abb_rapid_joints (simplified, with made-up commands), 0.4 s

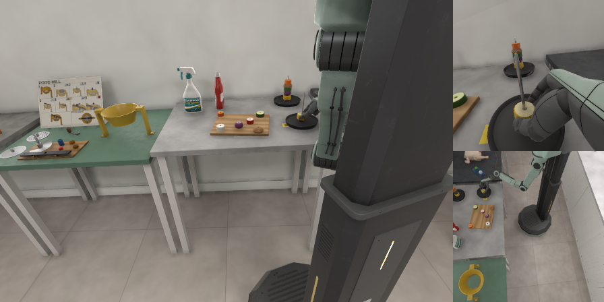R joints 45 14 96 38 -67 7, 622 -291 50, 48 46 -75, 76 -65 9, 24, tips 29 27 148, 19 87 150, 8 54 76, -14 52 67. Torso joints 666. Base. Camera -408 429 620, 81 -21 -54, -30 -95 -7
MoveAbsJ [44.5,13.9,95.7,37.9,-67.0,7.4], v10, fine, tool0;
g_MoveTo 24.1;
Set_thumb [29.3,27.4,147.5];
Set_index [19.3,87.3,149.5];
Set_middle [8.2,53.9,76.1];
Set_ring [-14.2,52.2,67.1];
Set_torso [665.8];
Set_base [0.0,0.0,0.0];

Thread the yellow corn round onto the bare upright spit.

MoveAbsJ [43.9,13.8,94.4,36.9,-66.6,7.4], v30, fine, tool0;
g_MoveTo 9.2;
Set_thumb [26.3,43.4,144.5];
Set_index [22.4,69.2,146.5];
Set_middle [8.2,53.9,76.0];
Set_ring [-14.2,52.3,67.1];
Set_torso [664.8];
Set_base [0.1,0.0,0.0];
